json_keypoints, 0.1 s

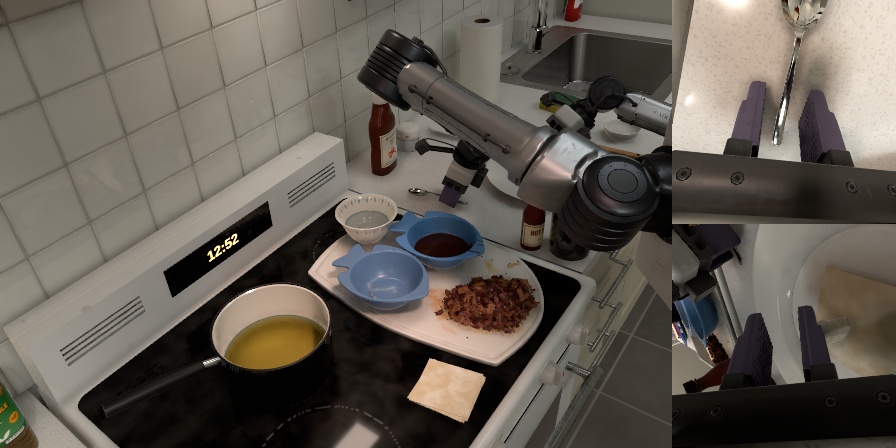R 543 114 985, -10 76 -65, 43 -55 -71, 25. L 508 324 928, 19 29 -94, 85 -53 1, 30. Base. Camera -595 606 1677, 81 -1 -58, -9 -99 -10
{"right": {"points": [554.7, 23.1, 1062.3, 533.2, 126.4, 1000.8, 552.6, 101.7, 968.8]}, "left": {"points": [485.0, 290.1, 1040.7, 528.9, 311.2, 928.1, 486.2, 337.8, 927.7]}, "base": [0.0, 0.0, 0.000]}

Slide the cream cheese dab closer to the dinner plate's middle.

{"left": {"points": [485.0, 290.1, 1047.7, 528.9, 311.2, 935.1, 486.2, 337.8, 934.7]}, "base": [0.1, -0.1, 0.000]}
